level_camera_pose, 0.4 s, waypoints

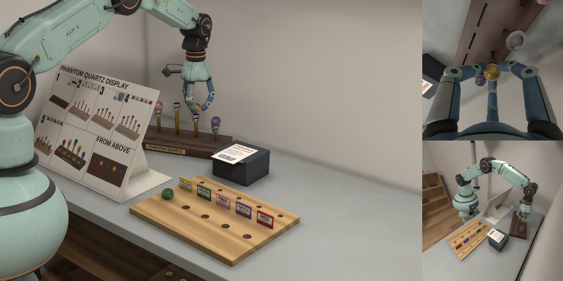R -42 555 1617, 0 100 0, 33 0 94, 26, tips 0 -21 146, 18 10 146, -19 11 146. Base. Camera 683, 0 38 92, 100 -1 0
R490639654500600500533500594026t500500500i500500500m500500500 B500500500

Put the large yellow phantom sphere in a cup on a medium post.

R490641654500600500533500594011t500511495i485492493m515491493
